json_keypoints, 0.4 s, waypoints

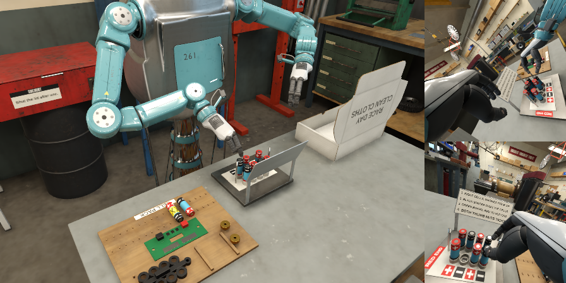R 401 -60 979, 31 37 -88, 93 -32 19, 11, tips 15 29 124, 16 66 126, 7 44 68. L 415 164 1084, 24 -31 -92, -56 73 -39, 30, tips 15 -24 124, 24 -69 125, 6 -69 125. Base. Camera 994 -622 1557, -66 51 -55, 61 79 0
{"right": {"points": [364.6, -104.8, 1084.1, 387.2, -55.4, 976.0, 415.7, -65.2, 981.8], "thumb": [14.8, 28.9, 123.8], "index": [15.7, 65.6, 125.5], "middle": [6.5, 43.5, 67.9]}, "left": {"points": [386.9, 201.1, 1194.8, 401.0, 182.6, 1074.4, 429.2, 146.0, 1093.8], "thumb": [15.2, -24.0, 124.4], "index": [23.7, -69.2, 125.1], "middle": [6.5, -69.1, 124.8]}, "base": [0.0, 0.0, 0.000]}

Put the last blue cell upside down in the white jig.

{"right": {"points": [345.7, -138.4, 1093.4, 372.9, -115.4, 977.7, 402.1, -111.5, 989.8], "thumb": [14.8, 27.9, 124.8], "index": [15.0, 65.7, 125.5], "middle": [6.5, 44.5, 71.9]}, "left": {"points": [386.8, 201.3, 1194.8, 400.9, 182.8, 1074.4, 429.1, 146.3, 1093.7], "thumb": [15.4, -24.4, 123.9], "index": [23.6, -69.3, 125.0], "middle": [6.5, -69.3, 124.9]}, "base": [-0.1, -0.2, 0.000]}
